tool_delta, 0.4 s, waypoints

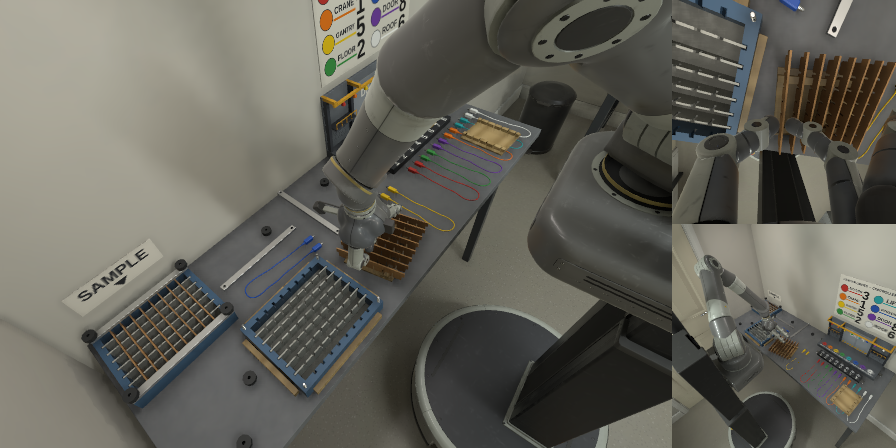R 21 667 473, 7 99 14, 42 -15 89, 6, tips 0 -18 176, 30 124 158, 0 12 177, -30 124 158. Base. Camera 1556, -6 77 64, 100 7 0

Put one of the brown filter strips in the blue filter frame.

R500505508499500505499t500502500i500502498m500502501r500500500
